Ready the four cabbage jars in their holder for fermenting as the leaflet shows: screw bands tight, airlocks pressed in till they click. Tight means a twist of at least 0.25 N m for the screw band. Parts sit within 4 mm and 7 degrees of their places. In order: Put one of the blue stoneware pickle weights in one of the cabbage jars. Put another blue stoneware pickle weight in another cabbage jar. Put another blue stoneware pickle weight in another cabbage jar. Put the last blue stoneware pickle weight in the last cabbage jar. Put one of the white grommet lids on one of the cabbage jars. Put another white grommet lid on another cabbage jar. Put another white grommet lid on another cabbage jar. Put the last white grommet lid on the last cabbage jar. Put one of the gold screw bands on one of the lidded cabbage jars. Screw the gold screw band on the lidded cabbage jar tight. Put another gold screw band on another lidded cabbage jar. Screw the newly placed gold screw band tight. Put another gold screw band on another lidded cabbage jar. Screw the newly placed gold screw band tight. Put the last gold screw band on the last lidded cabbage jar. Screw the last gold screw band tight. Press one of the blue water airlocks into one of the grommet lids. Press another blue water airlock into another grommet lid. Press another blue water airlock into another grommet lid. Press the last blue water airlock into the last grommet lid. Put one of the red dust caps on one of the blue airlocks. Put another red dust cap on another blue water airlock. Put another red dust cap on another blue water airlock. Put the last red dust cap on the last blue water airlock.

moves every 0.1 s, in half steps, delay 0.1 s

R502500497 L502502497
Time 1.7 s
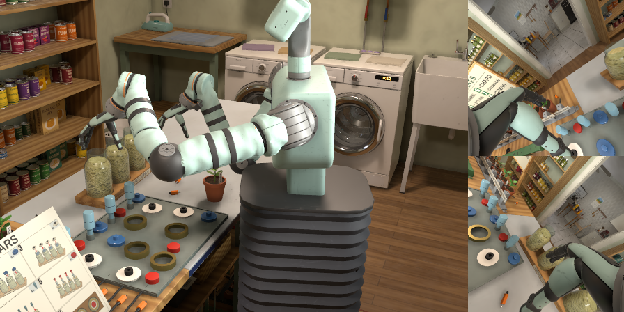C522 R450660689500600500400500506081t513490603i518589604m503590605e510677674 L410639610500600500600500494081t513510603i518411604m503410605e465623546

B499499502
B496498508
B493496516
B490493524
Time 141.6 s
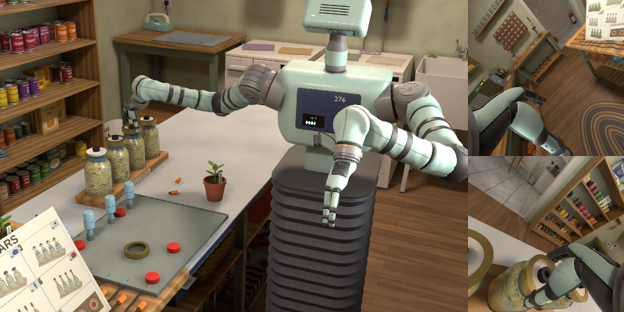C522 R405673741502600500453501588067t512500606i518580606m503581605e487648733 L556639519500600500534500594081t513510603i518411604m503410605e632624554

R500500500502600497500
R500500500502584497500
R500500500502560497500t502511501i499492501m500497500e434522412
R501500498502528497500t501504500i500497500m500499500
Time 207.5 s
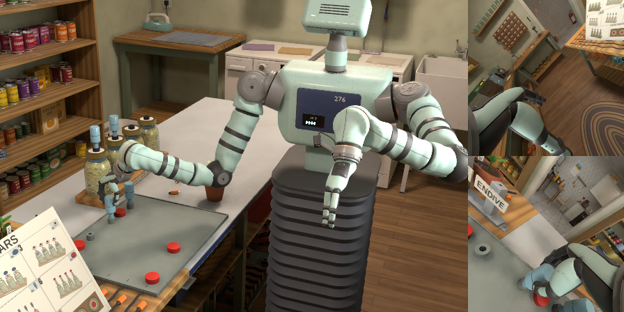C522 R405698638500600500412500548024t513522604i517558605m503558604e490680654 L556639519500600500534500594081t513510603i518411604m503410605e632624554

R502464501
R501428508500502500500m501488496
R503400528500506500500e472478468
R502386550500508500500e461470469
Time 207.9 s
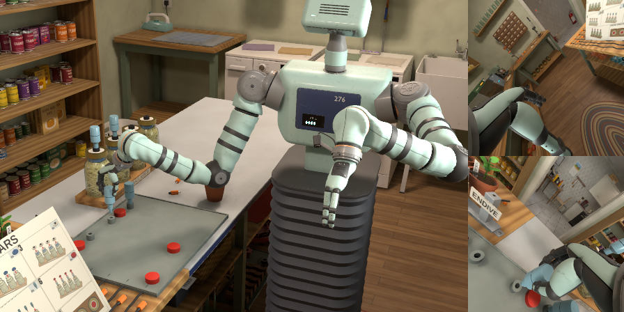C522 R405684641500600499413500550023t512521604i521557605m503558605e487677649 L556639519500600500534500594081t513510603i518411604m503410605e632624554

R501386570501510498500t504532486i496479492e454464468
R504392582501514498500e447458473
R502400591502516501500
R503404596503516500500t505531487i497480492m501489496
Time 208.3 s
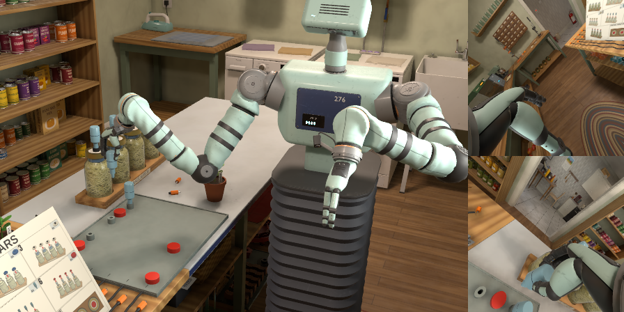C522 R405660658500600499418500558023t512521604i520557605m503558605e476669644 L556639519500600500534500594081t513510603i518411604m503410605e632624554

R505410603501518498500
R504416608501518498500
R503422612502518501500t505531487
R502428616502520501500
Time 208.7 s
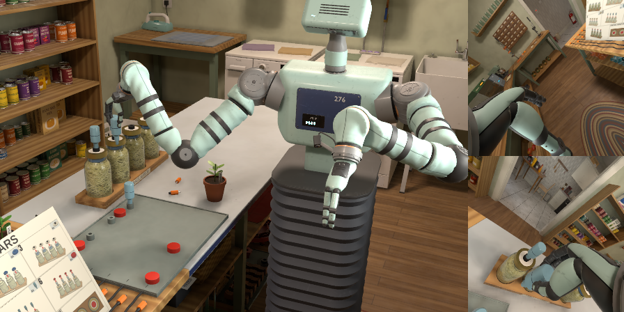C522 R405642682500600499426501568024t513521604i518557605m503558605e461656647 L556639519500600500534500594081t513510603i518411604m503410605e632624554

R504434621503520500500
R505442623503520500500
R504454628502520501500
R504468631502522501500
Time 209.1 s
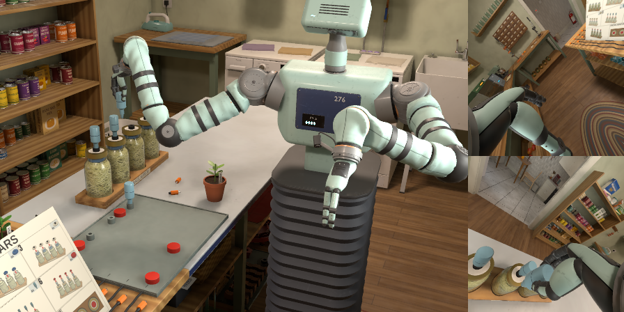C522 R405629709501600499437502578024t513521604i518557605m503557605e450644661 L556639519500600500534500594081t513510603i518411604m503410605e633624554

R506492632502522501500e491486602
R505522626502520501500
R502560604503516502500
R503592577503514502500
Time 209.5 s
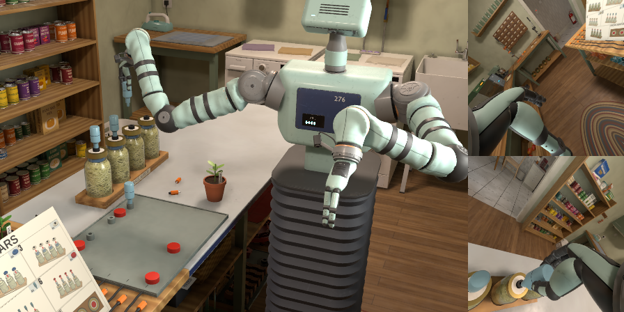C522 R405634735501600498449502586024t513521604i518557605m503557605e450644680 L556639519500600500534500594081t513510603i518411604m503410605e633624554

R505594542
R503578515e539556518
R502546504
hold
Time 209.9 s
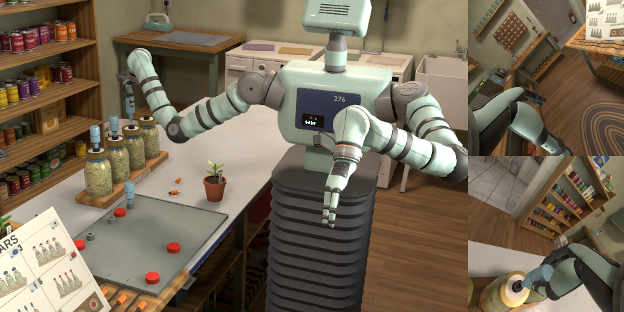C522 R405650741500600499452501588024t513521604i518557605m503557605e458655685 L556639519500600500534500594081t513510603i518411604m503410605e633624554

hold
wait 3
R502502497
R502504497499500502500
R501508498
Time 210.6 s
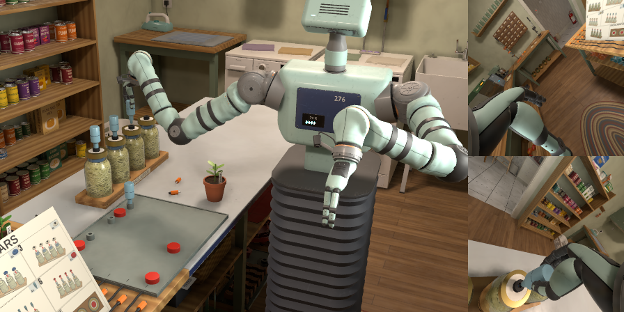C522 R405651741499600499452501588024t513521604i518557605m503557605e458656685 L556639519500600500534500594081t513510603i518411604m503410605e633624554

R501510498
R501512498
R501512498
R501510498
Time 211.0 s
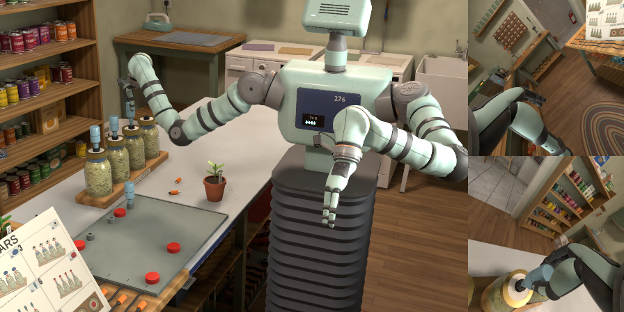C522 R405653741499600499452501588024t513521604i518557605m503557605e459657685 L556639519500600500534500594081t513510603i518411604m503410605e633624554

R501510498
R503510500
R503510500
hold
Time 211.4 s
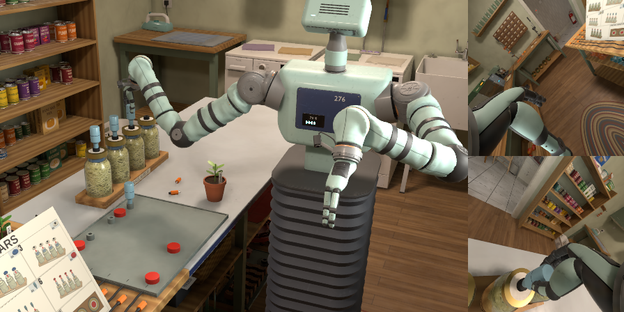C522 R405655741499600499452501588024t513521604i518557605m503557605e460658685 L556639519500600500534500594081t513510603i518411604m503410605e633624554

hold
Rt503532486i499479492
hold
R501502498t503533485i499478491
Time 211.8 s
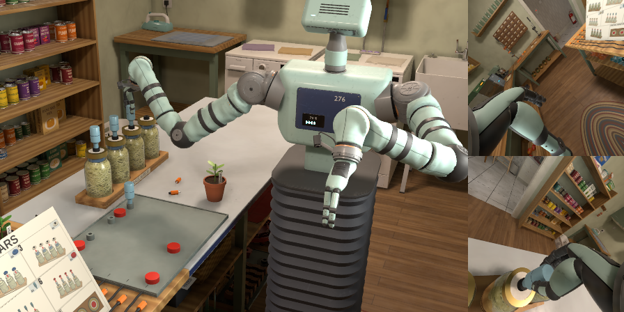C522 R405656741499600499452501588024t513521604i519557605m503558605e460658685 L556639519500600500534500594081t513510603i518411604m503410605e633624554

R501508498t503534485i498477491m501489496
R501514498
R501516498t503531487i497479492m501490496
R501520498t504534484i499477491m501489496
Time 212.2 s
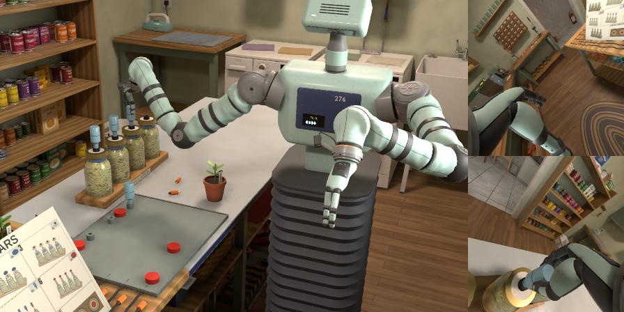C522 R405656741499600499452500588024t512521604i517557605m503558605e461659685 L557639519500600500534500594081t513510603i518411604m503410605e632624554

R500522500
hold
R500512500t504534485m500488496
R500504500
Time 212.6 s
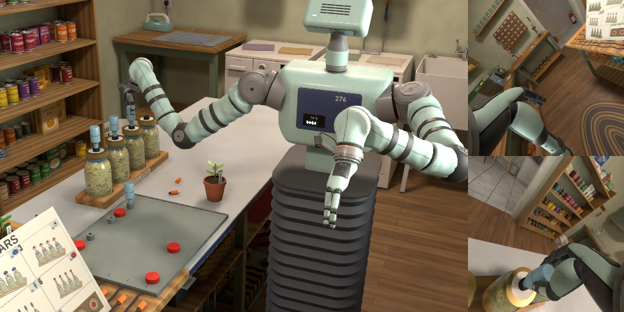C522 R405656741499600499452500588024t513521604i518557605m503558605e461659685 L557639519500600500534500594081t513510603i518411604m503410605e632624554

R500502500
R503500500
R503498500
hold
hold
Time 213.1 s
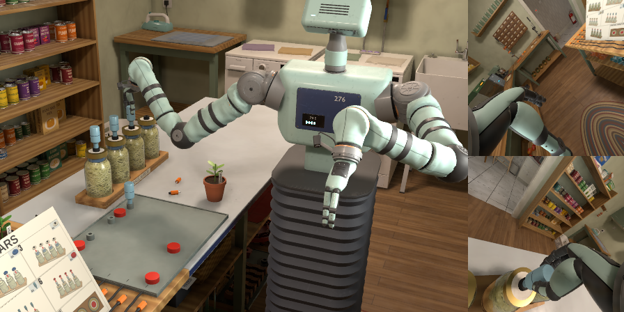C522 R405656741499600499452501588024t512521604i518557605m502557605e460659684 L556639519500600500534500594081t513510603i518411604m503410605e632624554

R503500500t503527490i499483494m501491497
R503502500t501509498i500494499m500497499
Rt500499500i500501500m500501500
R503498500t500499500i500501500
R501470498t500499500i500502500m500502500
R502438491i499500500m500501500e471462498
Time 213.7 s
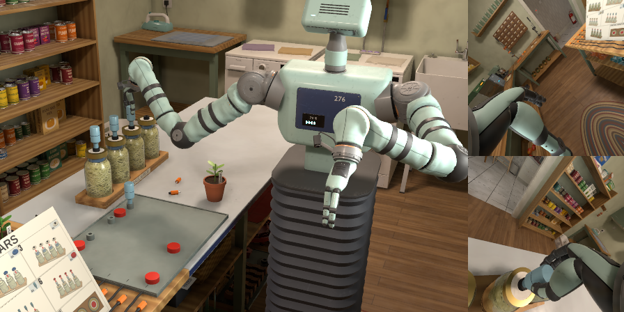C522 R405654741499600499452501588029t512518604i518559605m502559605e459657684 L556639519500600500534500594081t513510603i518411604m503410605e633624554

R508424458500496500500t500497500i500503500m500504500e465460473
R512430420500490500500t500491500i500509500m500509500e469468442
R515462394500486500500m501508500e486490420
R516494380500484500500t500494500i500506500m501506500e505512410
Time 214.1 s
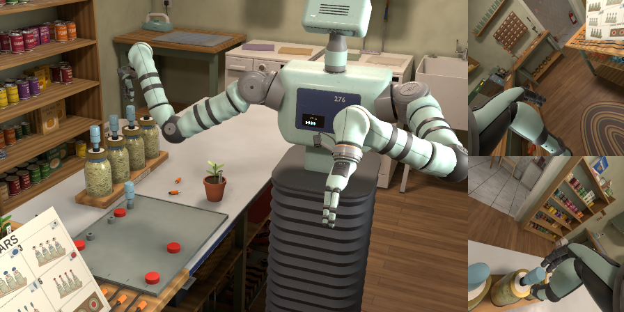C522 R407640726499600499447500585041t512512604i518566605m502566605e454652673 L556639519500600500534500594081t513510603i518411604m503410605e633624554

R517520376500484497500e523530409
R515536377500484497500e537538414
R516548380498484499500e550544420
R516558383498484499500e560548427
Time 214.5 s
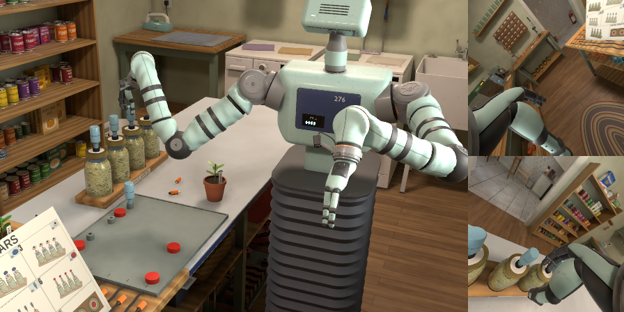C522 R411647700499600500437500578046t512510604i518568605m503569605e462660655 L556639519500600500534500594081t513510603i518411604m503410605e632624554

R515566387498486499500e569548442
R513574393498486499500
R514582402498486499500
R512592410498488499500
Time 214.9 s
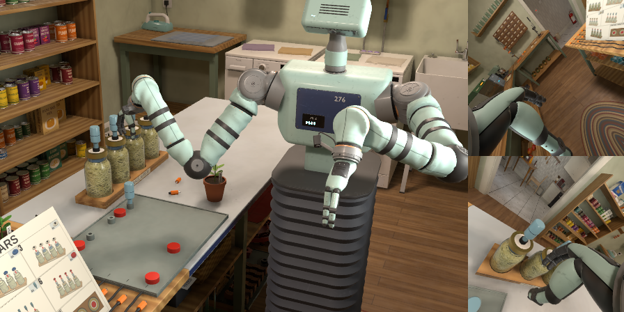C522 R414662677500600500429500570046t512510604i518568605m503569605e479672645 L556639519500600500534500594081t513510603i518411604m503410605e632624554

R511602425498490499500e582548509
R510606442498492499500
R507594465500494500500
R504572485
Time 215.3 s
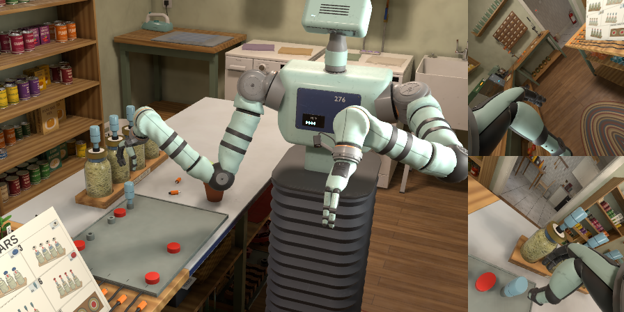C522 R415684664500600501425500566046t512510604i518568605m503569605e495681649 L556639519500600500534500594081t513510603i518411604m503410605e632624554

R502540497
R502514497
hold
hold
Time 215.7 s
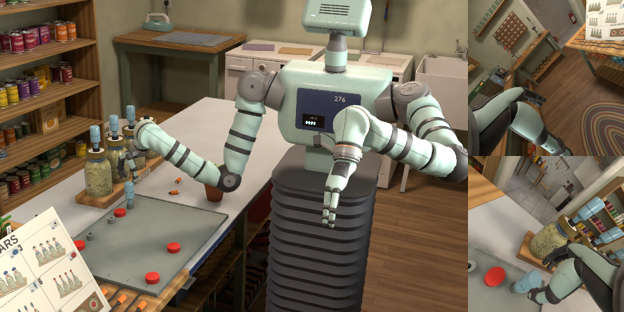C522 R416689663500600501425500566046t512510604i518568605m503569605e498682651 L556639519500600500534500594081t513510603i518411604m503410605e632624554

R502522501
R500540503498498499500t500504500i500497500m500497500
R500542500t500510500i500492500m500492500e513510526
R502534501t500513500i500488500m500488500
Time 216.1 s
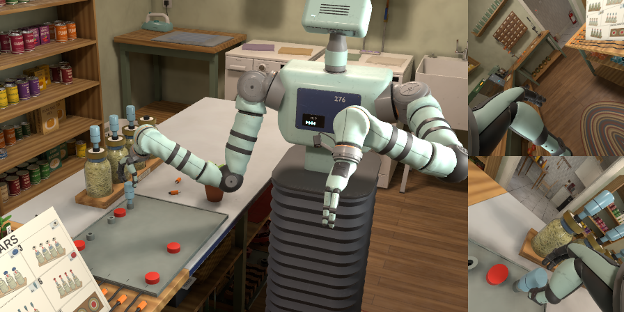C522 R415695663501600500424501565040t512513604i518566605m503566605e500683654 L556639519500600500534500594081t513510603i518411604m503410605e632624554

R502522501t500512500i500488500m500488500
R501512498499500502500t501503500i500497500m500499500
Rt502516495i499491497m500497498
Rt503530488i499483493m501493496
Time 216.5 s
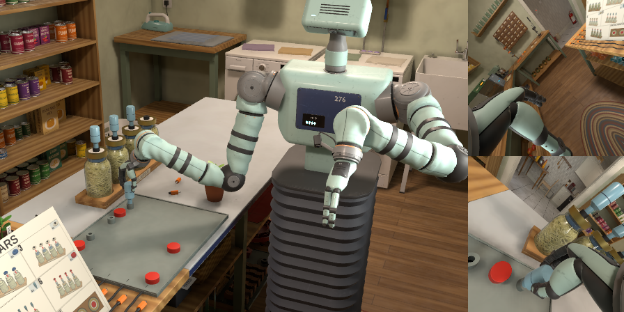C522 R415698663500600499424501565027t513520604i518559605m503559605e501684656 L557639519500600500534500594081t513510603i518411604m503410605e632624554

Rt504534485i499478491m501489496
hold
R502496501t504532486i498476491m500487496
R501468511500502500500
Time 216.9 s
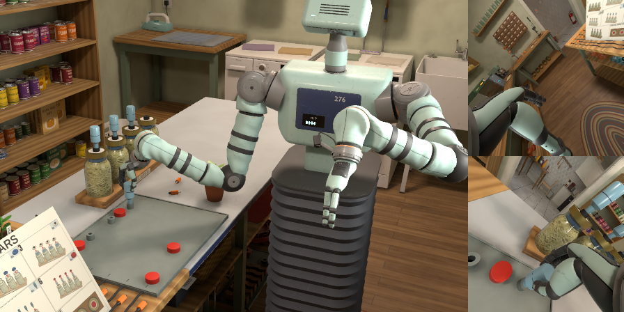C522 R415698664500600499424501565024t513522604i519558605m503559605e501684656 L556639519500600500534500594081t513510603i518411604m503410605e632624554

R501434524500504500500
R502412552500508500500
R502402578502512501500
R502400591503514500500e424468499
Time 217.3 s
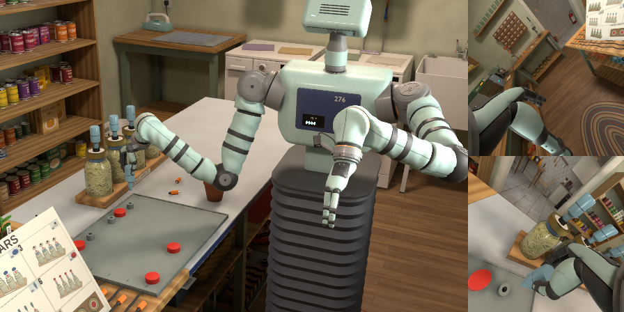C522 R415680675500600499428500569024t513522604i516558605m502558605e491680652 L556639519500600500534500594081t513510603i518411604m503410605e632624554

R503402596501516498500e413460507
R502404598500516500500t503533485e409452515
R503406599500516500500e409444525
R503408602503518500500
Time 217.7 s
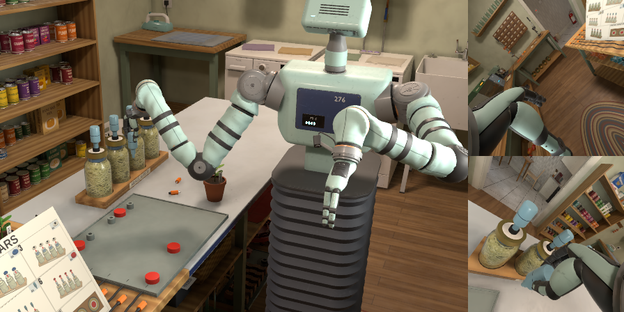C522 R415659696500600498436501577024t513522604i516558605m502558605e472670654 L556639519500600500534500594081t513510603i518411604m503410605e632624554

R504410605503518500500
R504412608502516501500
R503416609502518501500
R503422612503518500500e451430588
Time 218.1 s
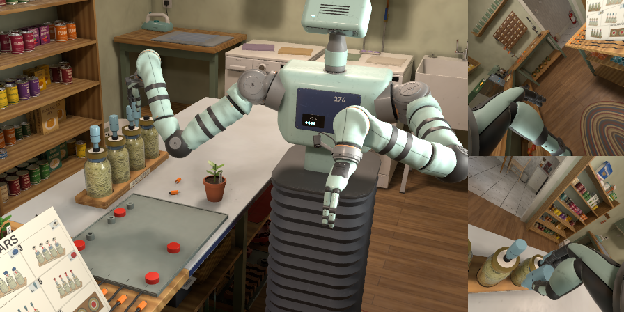C522 R415640720500600499447501585024t513522604i516558605m502558605e455654666 L556639519500600500534500594081t513510603i518411604m503410605e632624554

R504428618503518500500t502533485e466432598
R505438623502520501500e479436601
R504452628502520501500e495444603
R502484626503520502500e512466601
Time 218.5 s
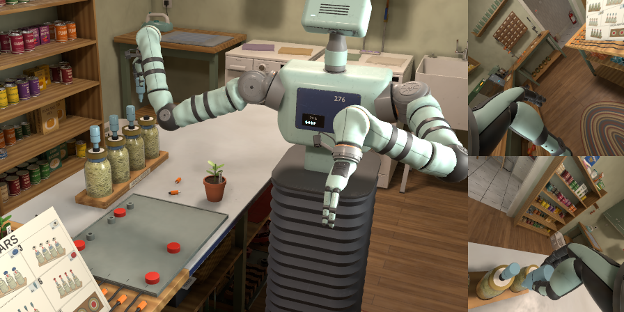C522 R415627747501600498460502592024t512522604i516558605m502558605e450639688 L556639519500600500534500594081t513510603i518411604m503410605e633624554

R501518621503520502500e528492594
R502566594504516501500
R504600562504510501500t502532486i500477492
R502602532
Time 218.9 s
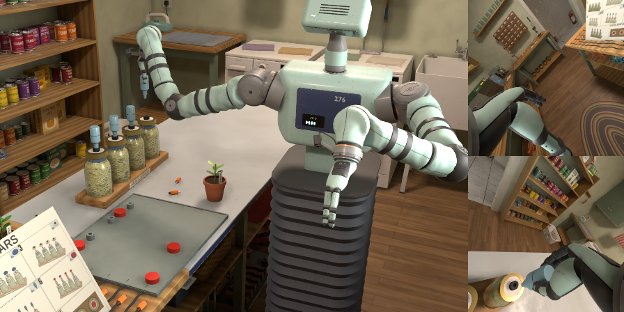C522 R415639767501600498470502596024t512522604i516558605m502558605e456643702 L557639520500600500534500594081t513510603i518411604m503410605e633624554

R503584512503502502500
R504548501
R502516497t503530487i501479492m502488496
R501502498t503529488m502489496
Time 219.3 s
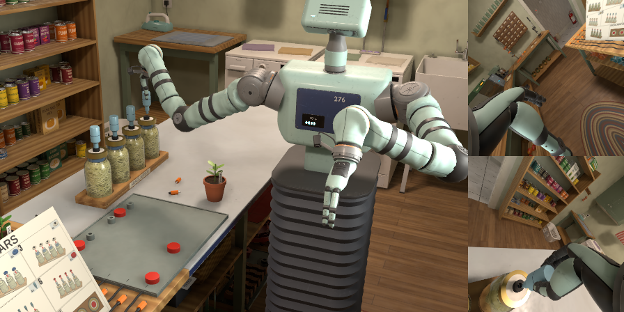C522 R415650769500600499471500596024t511522604i516558605m502559605e461651702 L556639519500600500534500594081t513510603i518411604m503410605e633624554

hold
R501500498i500481493
R498502496
R497504495500500503500
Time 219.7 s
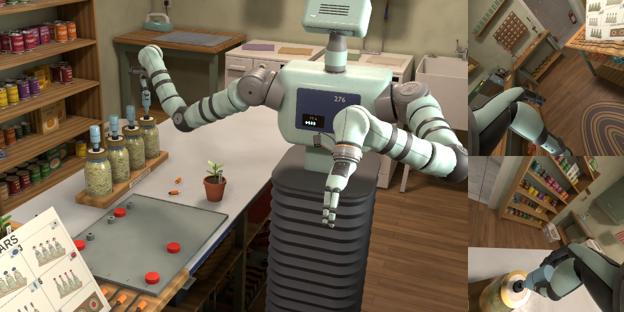C522 R415651769500600500471500596024t509522604i519557605m503559605e461651702 L556639519500600500534500594081t513510603i518411604m503410605e632624554

R499508494
R502510497t506529488
R501510498
R501510498
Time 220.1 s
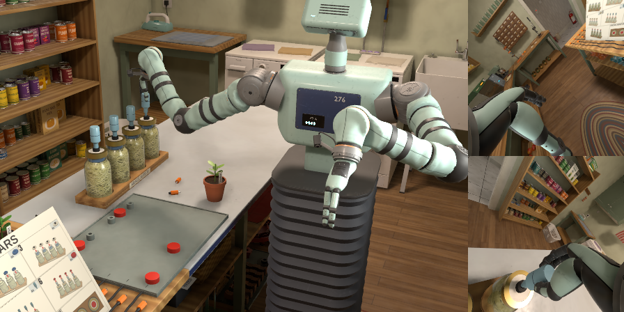C522 R414653769499600500471500596023t509522604i520557605m503559605e461652702 L556639519500600500534500594081t513510603i518411604m503410605e632624554

R501510498
R501500498t507529488
hold
hold
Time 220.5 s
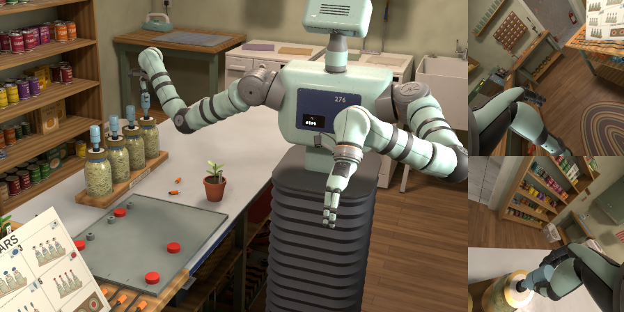C522 R414653769499600500471500596024t510522604i520557605m503559605e461652702 L556639519500600500534500594081t513510603i518411604m503410605e632624554

hold
hold
Rt507530487i497481493
hold
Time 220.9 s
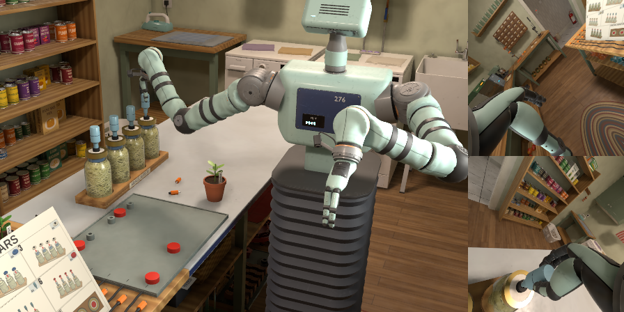C522 R414653769499600500471500596024t511522604i519557605m503559605e461652702 L556639519500600500534500594081t513510603i518411604m503410605e632624554

R501498498
R501494498t505531486i499479492m501488495
R501492498
R501494498
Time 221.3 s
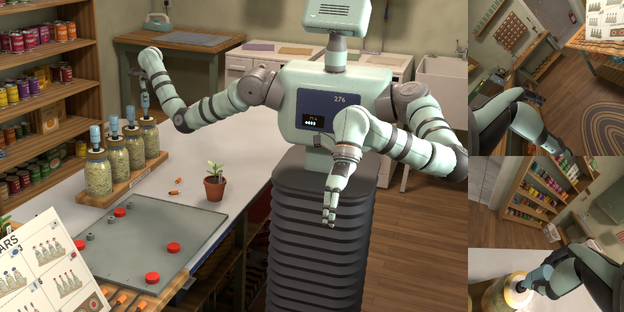C522 R414651769499600500471500596024t514522604i518558605m503558605e461651702 L556639519500600500534500594081t513510603i518411604m503410605e632624554

hold
Rt503532486i499478492
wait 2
R504500498
R507502498
R507506498
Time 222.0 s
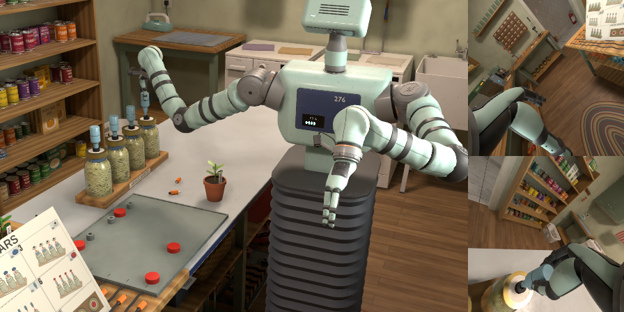C522 R414651769499600500471500596024t514522604i518558605m503558605e461651702 L556639519500600500534500594081t513510603i518411604m503410605e632624554

R504508498
R503510500
R501512498t502532486
R501512498
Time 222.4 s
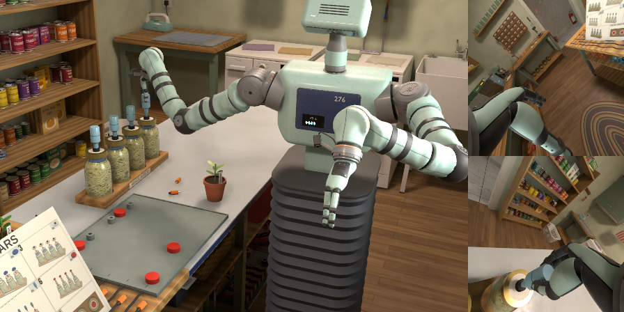C522 R415653769499600500471500596024t514522604i518558605m503558605e462653702 L556639519500600500534500594081t513510603i518411604m503410605e632624554

R501510498
R501510498
hold
hold
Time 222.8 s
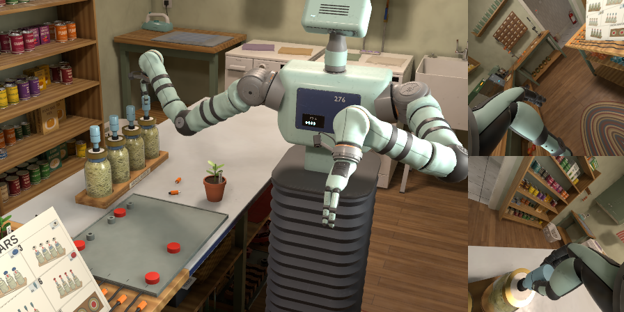C522 R415655769499600500471500596024t513522604i518558605m503558605e463654701 L556639519500600500534500594081t513510603i518411604m503410605e632624554

R501502498
R502508497t502533485i499477491
R502512497
R501514498
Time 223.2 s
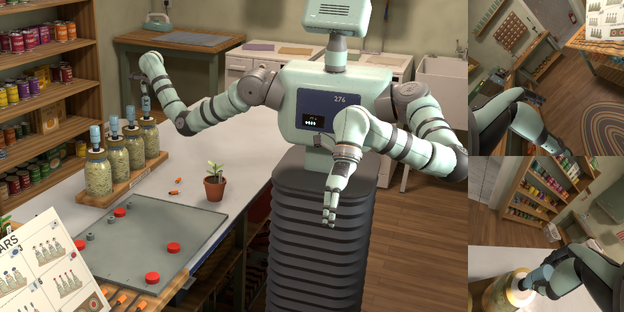C522 R415656769498600500471500596024t513522604i517558605m503558605e463655701 L556639519500600500534500594081t513510603i518411604m503410605e632624554

R503518500
R503520500
R500518500
R500510500
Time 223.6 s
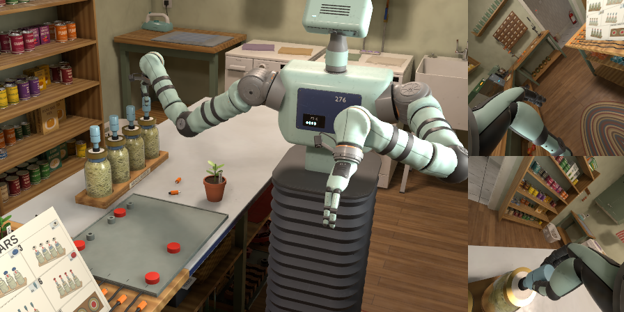C522 R415657769498600500471499596024t513522604i517558605m503558604e463655701 L557639519500600500534500594081t513510603i518411604m503410605e632624554

R501502498
R503500500
R503496500
hold
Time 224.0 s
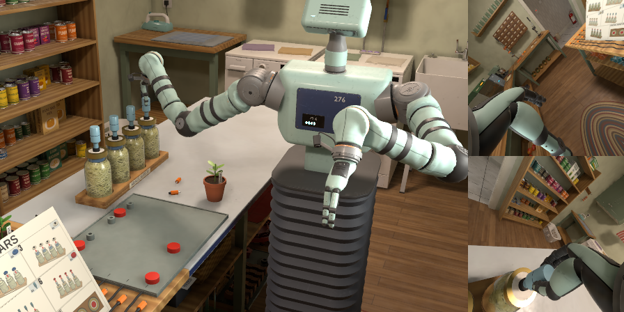C522 R415656769499600500471500596024t513522604i517558605m503558604e463654701 L556639519500600500534500594081t513510603i518411604m503410605e632624554

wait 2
Rt501518494i500488496m500494498
R503500500t500499500i500499500m500499500
Ri500501500m500501500
R502496497t500499500i499502500m500502500
R502468491t500499500i499502500m500503500
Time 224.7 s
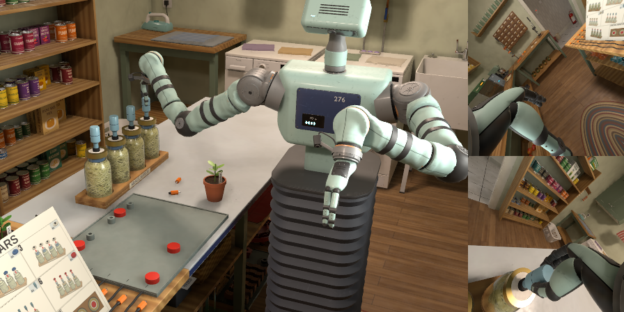C522 R415656769499600500471500596028t513519604i517560605m503560605e463654701 L556639519500600500534500594081t513510603i518411604m503410605e633624554

R502436481t500500499m500501500
R499424446500494500500t500493500i500506500m500507500e468470472
R496430408500490500500t500489500i501511500m501511500
R494454385500490500500i501509500m501509500
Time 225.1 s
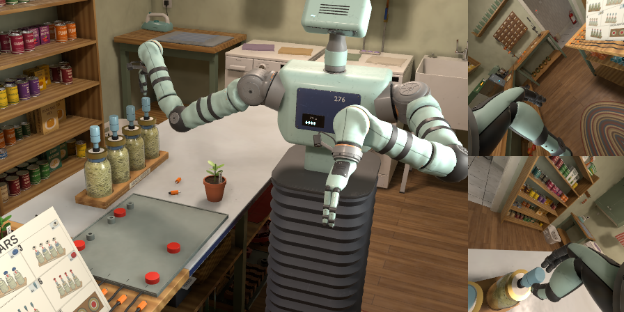C522 R415641758498600500468499595039t513514604i517566605m503566605e456648694 L557639520500600500534500594081t513510603i518411604m503410605e633624554

R492478374500488500500m500504500
R493498370498486499500
R493510367498486499500e502522404
R493520367498488499500e515528407
